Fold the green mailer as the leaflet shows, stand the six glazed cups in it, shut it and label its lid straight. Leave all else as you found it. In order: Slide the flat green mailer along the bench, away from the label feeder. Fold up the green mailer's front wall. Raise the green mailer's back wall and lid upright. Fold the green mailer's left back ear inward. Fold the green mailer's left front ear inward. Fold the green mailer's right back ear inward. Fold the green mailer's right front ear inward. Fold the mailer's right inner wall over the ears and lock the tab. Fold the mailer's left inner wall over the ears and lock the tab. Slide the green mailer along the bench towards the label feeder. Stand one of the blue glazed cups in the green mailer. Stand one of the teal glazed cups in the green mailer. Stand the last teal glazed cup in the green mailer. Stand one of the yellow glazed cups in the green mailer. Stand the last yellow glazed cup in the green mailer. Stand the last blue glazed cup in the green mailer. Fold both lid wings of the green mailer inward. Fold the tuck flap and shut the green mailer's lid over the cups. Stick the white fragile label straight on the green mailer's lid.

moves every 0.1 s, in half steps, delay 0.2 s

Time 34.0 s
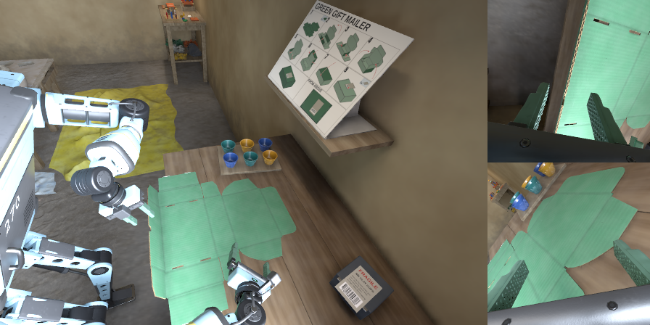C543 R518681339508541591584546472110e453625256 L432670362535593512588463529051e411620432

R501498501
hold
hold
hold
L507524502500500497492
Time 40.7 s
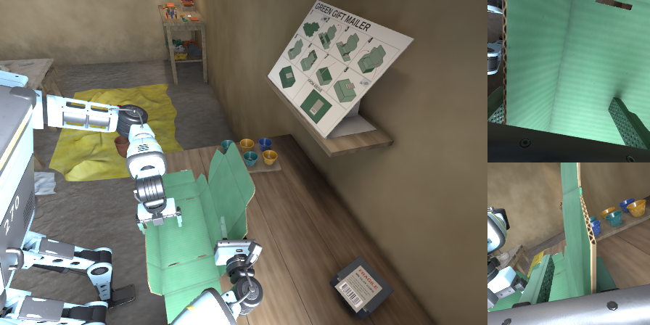C543 R498655354477501597595522522032e452630259 L441692367500600500595500530109e407629435

R442502480507496481496e477500448
R472508490503498489500
R503506500502500496500
R512502505
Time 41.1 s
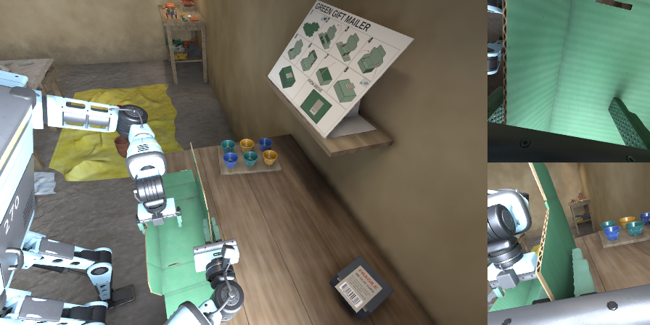C543 R484652350472500596596502528012e446630246 L441692367500600500595500530109e407629435

R507502502
hold
R503502500500500500488
hold
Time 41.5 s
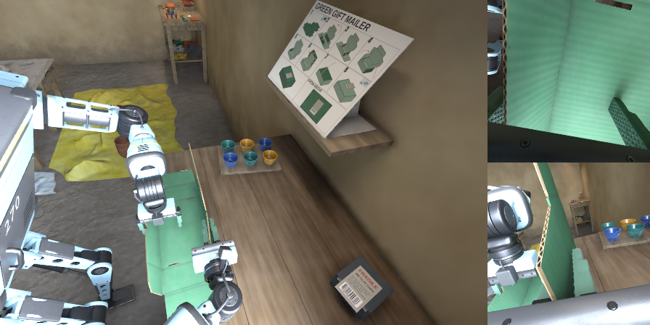C543 R484652350472500596596500528012e447630246 L441692367500600500595500530109e407629435

hold
hold
R500502503 L497516503
R497502511 L494516511
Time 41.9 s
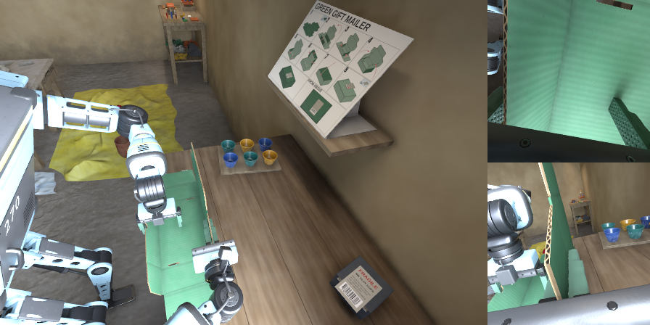C543 R484652350471500596596499529003e447630247 L442692367500600500595500530109e407629435

R492502524 L490516522
R485502540 L482518540
R479502551 L477516550
R480502547 L478516544
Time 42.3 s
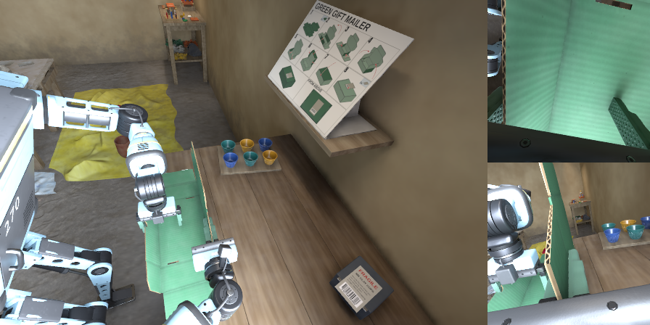C543 R484652352471500596596498529002e447631247 L441692369500600500596500529110e406629437

R485502535 L483516532
R490506522 L489516518
R495510512 L492508509e497496505
L495472510494500503500
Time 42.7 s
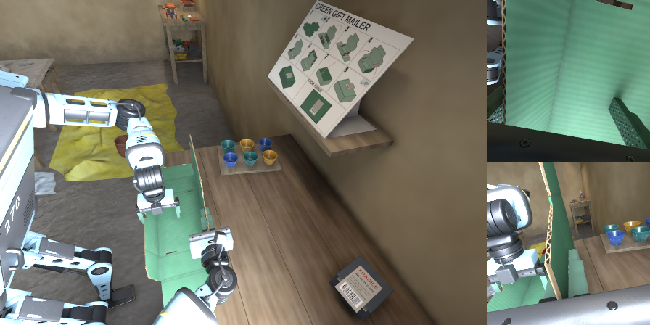C543 R481652359471500596596499529002e448632251 L438692377500600499596500528110e401628444

R495510507498500504500 L496428514489502499500
L499398517486504494500
L500404524485506492478
R497510503 L509440549481508490500
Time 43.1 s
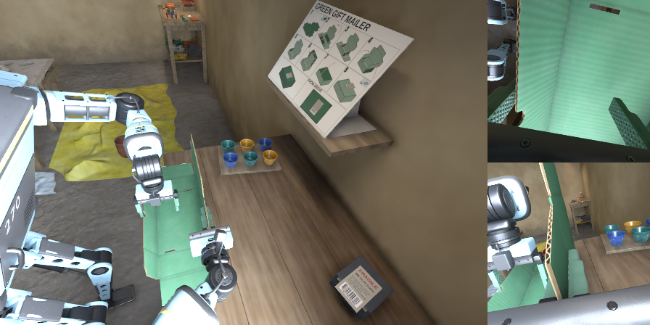C543 R480652360471500596596499529002e448632251 L437682379501600494596501527110e400624449

L516476577477510489460
L519498596475512487473
L521502602472512487465
L521504602472512487500
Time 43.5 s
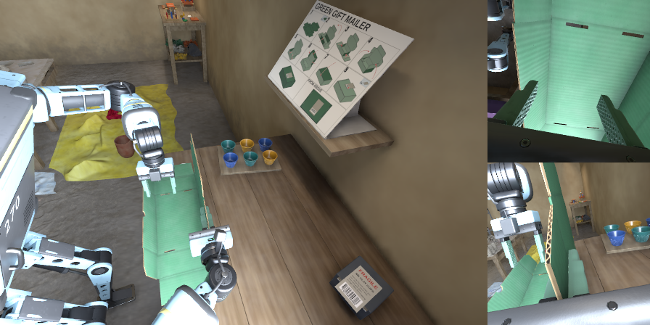C543 R480652360471500596596499529002e448632252 L439671391508597479598497521070e390618462

L520504600471514486469
L519504602473514484500
L520504600474512486478e446498521
L529508595474512486500
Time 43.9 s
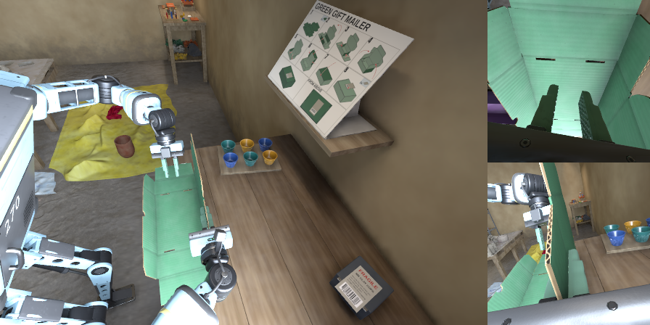C543 R480652360472500596596499528002e448632251 L443671413514590458599490513021e370619474

L539512586474512486495
L556520568477512486500
L572526551482510486500
L571536514488508489500
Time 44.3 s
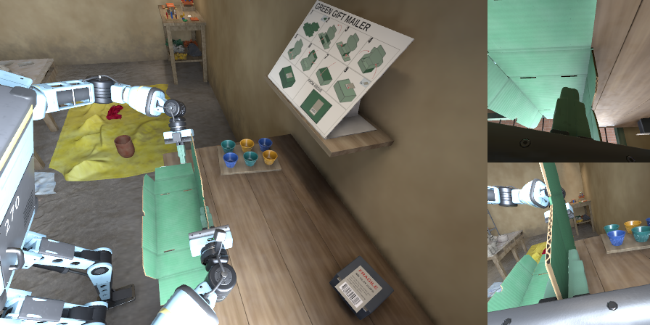C543 R480652360472500596596499528002e448632252 L450673433519578440598482508000e363621476

L565538482492506494500
L540528475496502496500
L516510488
hold
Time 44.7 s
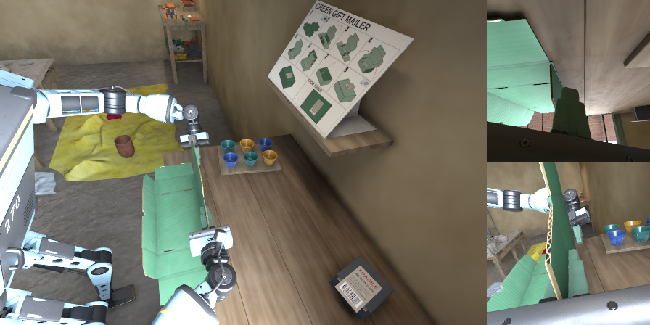C543 R480652360472500596596500528002e448632252 L465680435520571432597476504000e376628468

hold
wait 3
L501500501
hold
hold
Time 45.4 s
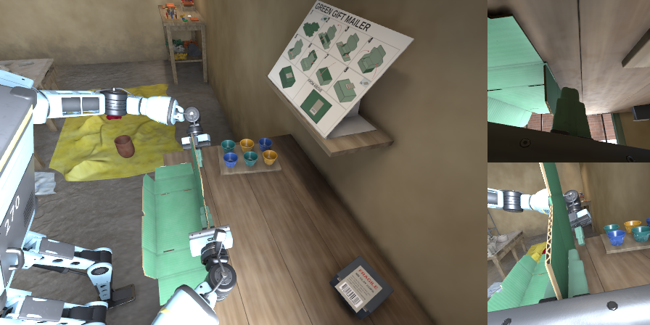C543 R480652360472500596596499528002e448632252 L465681435521571432597475505000e378628466

hold
R497512500 L490512480502502496500
L477524462503504492500
R497514500 L461526462507506483500
L452518473510508475500
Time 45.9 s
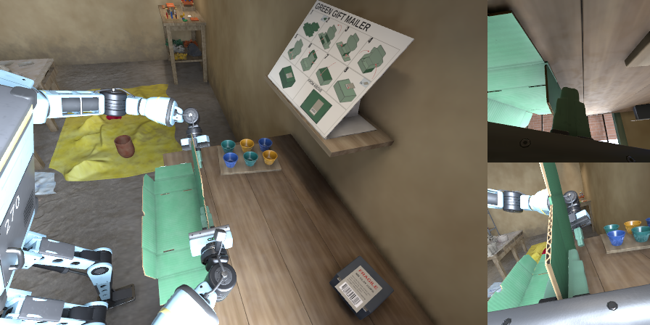C543 R480652360472500596596499528002e448632252 L465681433522571433596474504000e377629467

L448522469514510474500
L452524465518510478500
L474508465524508481500
L484508464531508486500
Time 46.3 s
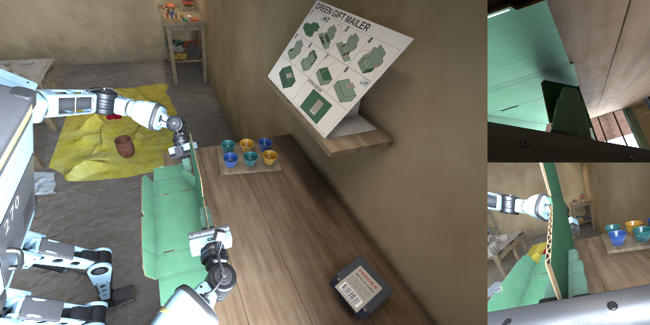C543 R480652360471500596596499529002e448632252 L454686425531572438590457495000e364631472

L491504463533508489500e511480506
L494504463533508489500
L502502463533506489500
L508502464533506492500
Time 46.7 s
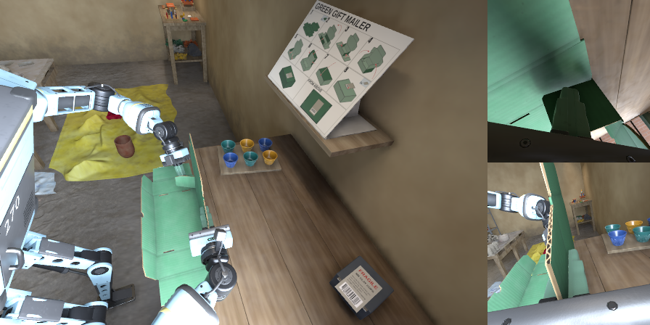C543 R480652360471500596596499529002e448632252 L451687417536581453585451480000e362628474

L516500464533508492500
L522502464533508492500
L530500468534506493500
L538500471534504493500
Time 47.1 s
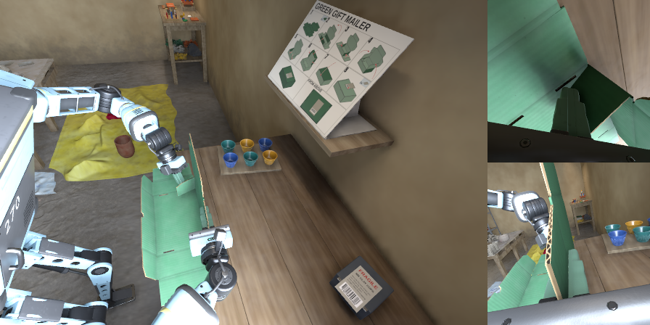C543 R480652360471500596596499529002e448632252 L453687409540587472579452463000e369628471

L550500474534504493500
L549500477533504495500
L533500486521502497500
L505500493507502499500
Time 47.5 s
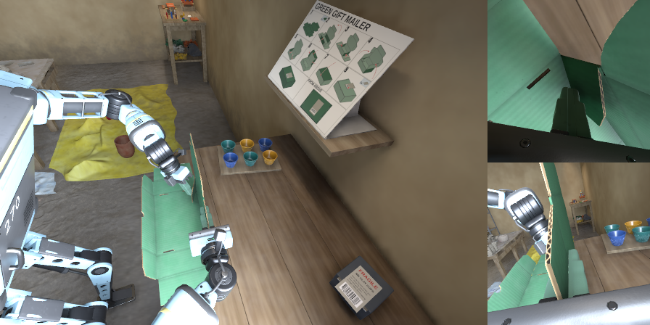C543 R480652360471500596596499529002e448632252 L460688404543590491576458450000e382629463

L459498499503508503500
L419498503504514507500
L404498513505516506500
L409498528507518505500
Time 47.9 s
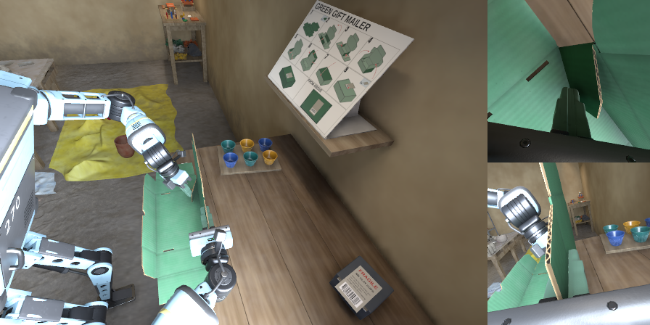C543 R481652360472500596596499528002e448632251 L458687402543590499574464443000e386629460

L419500551507520505500
L427502568507520502500e416464553
L431502576508520500500
L434500576510520499500
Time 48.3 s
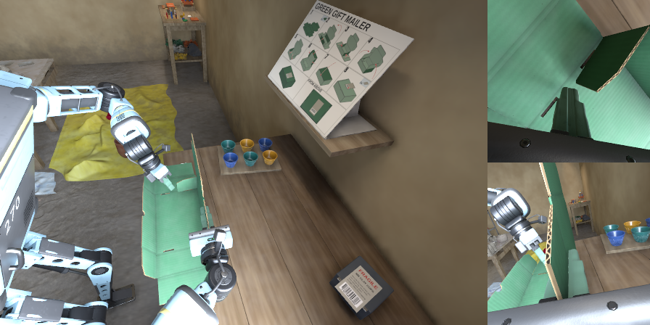C543 R480652360472500596596499528002e448632251 L439686410540592497566470431000e373626470

L432502571510518499500
L429500564508518500500
L419500532513518502500
L415502498517514504500
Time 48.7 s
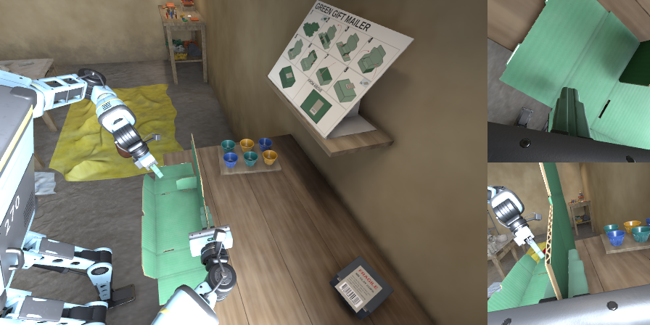C543 R480652360472500596596499528002e448632252 L426686424540591498556473422000e353618480

L438506470517512504500
L470512454517510504500
L506518444517508504500e586544479
L529520442515506505500e604548469
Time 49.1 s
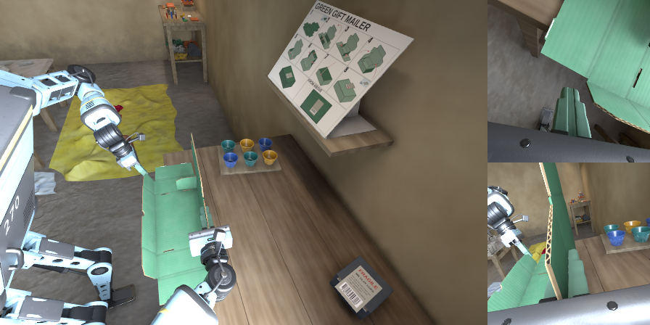C543 R480652360472500596596499528002e448632252 L409687424539592504547484413000e342616481

L528512462
L511504485
hold
L500500500500500500500
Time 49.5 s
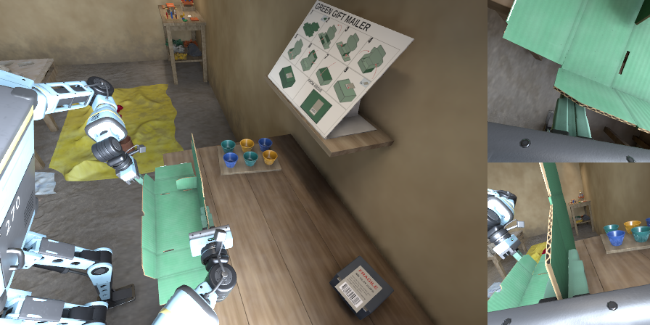C543 R481652360472500596596499528002e448632251 L413690414537592511544493410000e359624476

hold
L506498500499502499500
L528488507493510493500
L553478511489518488500
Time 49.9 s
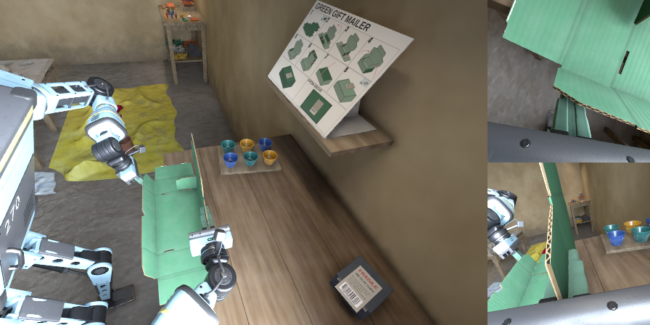C543 R480652360472500596596499528002e448632251 L413690414537592511543493410000e359625476

L562474506486522488500
L563474495486522494500
L556478479490520507500
L549484462492516518500
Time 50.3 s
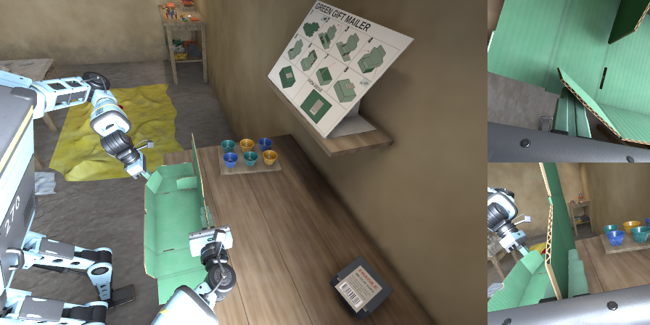C543 R480652360472500596596499528002e448632251 L421687416543590500533485407000e356620478

L538490447493510525500
L526496442494506529500e586498464
L508504440498502528500e582500459
L491512439504498526500
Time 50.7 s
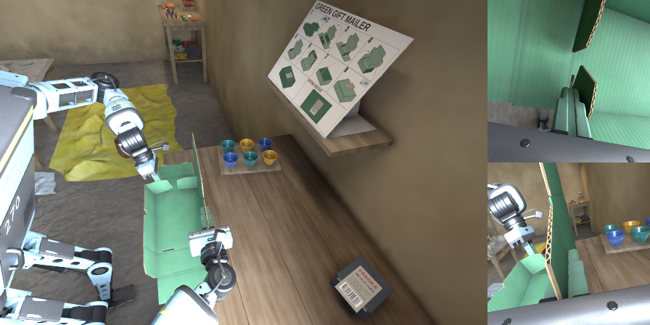C543 R480652360472500596596499528002e448632251 L432683408533594490524481405000e368618475

L478518439507498520500
L472520445509498516500
L479514468
L496502490
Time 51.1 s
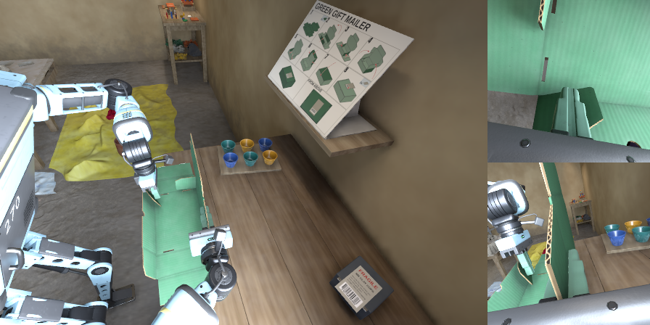C543 R480652360471500596596499529002e448632252 L430685394513599492527489404000e384620466

L521486511497498497500
L540472521496494493500
L550464525495492491500
L547464525493490493500
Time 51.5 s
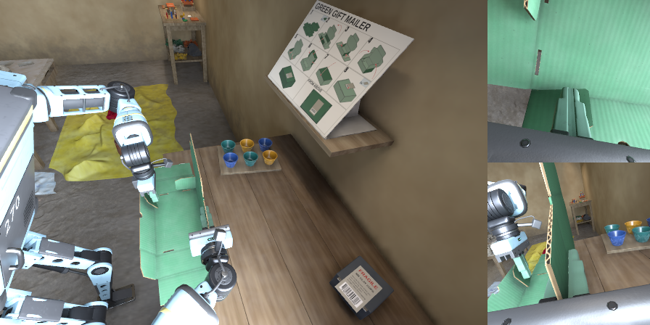C543 R480652360471500596596499529002e448632252 L431684393513599493529490405000e388621463

L533458524497480500500
L517452522502472511500
L512450522502468517500
L509454519502468517510
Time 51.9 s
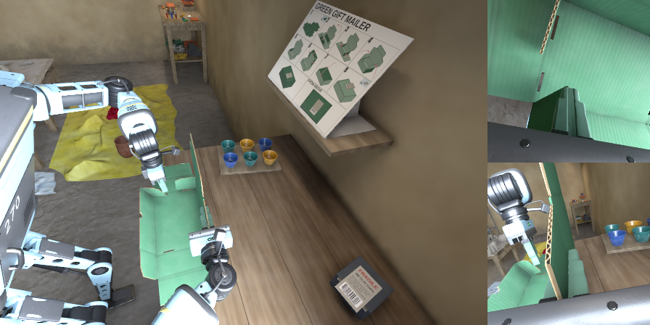C543 R480652360471500596596499529002e448632252 L439675398516598492540487409000e386617465

L506464519502466514508
L504476513501464510515
L499490511501464507500
L498498510501464504514e497496503
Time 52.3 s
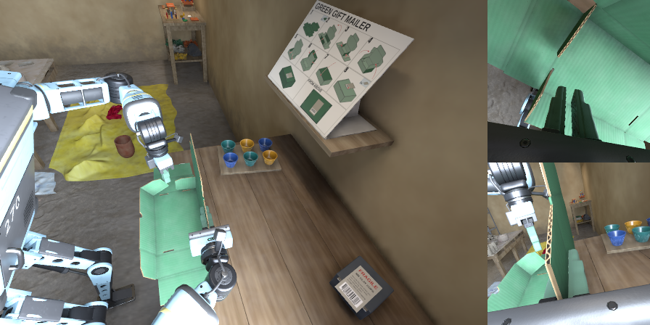C543 R480652360471500596596499529002e448632252 L440667401507600496559493420009e389612464

L497502508501462501500e496494504
L497500508501462501508
L497500508500464503500
L497502508500464503509
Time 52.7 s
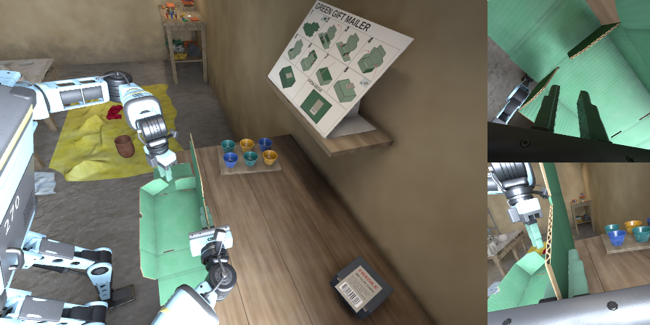C543 R480652360471500596596499529002e448632252 L440665403504600498582495442031e389610464

L497502508500462503500
L497500508500462503509
L497500508501464501500
L495502507501464501509
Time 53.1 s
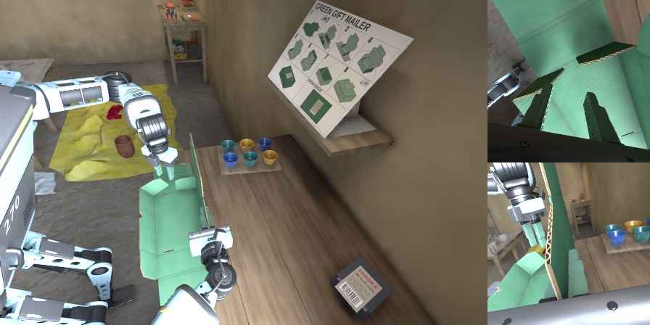C543 R480652360471500596596499529002e448632252 L439665405503600499594497467048e388611465

L495502507500464503500
L497500508500462503508
L497500508500462503500
L497500508501464501509
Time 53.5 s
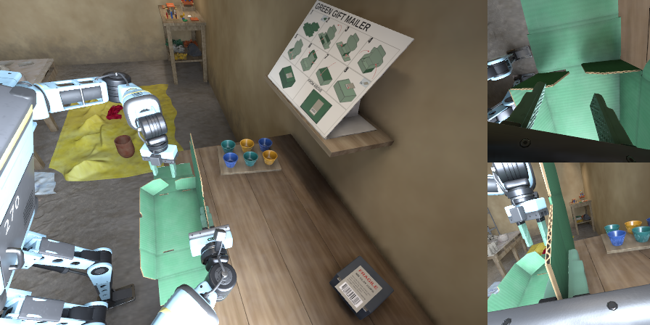C543 R480652360471500596596499529002e448632252 L438665407502600500600498491059e387612466

L497500508501464501500
L497500505500466503500
L498502504500478503500
L500502503500492500500
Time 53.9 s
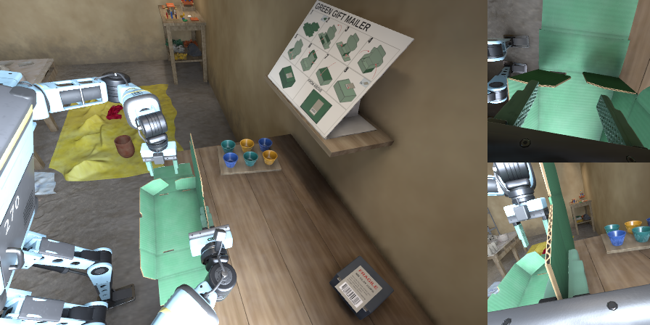C543 R480652360471500596596499529002e448632252 L437665409500600500598500522076e386612466

hold
L501500499
hold
hold
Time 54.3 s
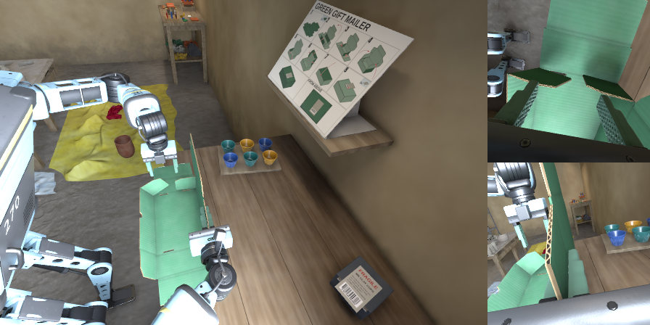C543 R480652360471500596596499529002e448632252 L436665409500600500596500529076e385613467

L495524494500498500500
L492544488
L506542492
L527526500
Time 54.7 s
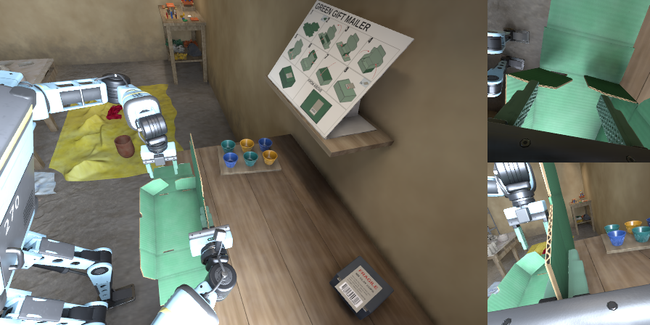C543 R480652360471500596596499529002e448632252 L436667409500600500596500529076e385613467

L535526506
L532530509
R500510500 L518532502
R500508500 L506530492
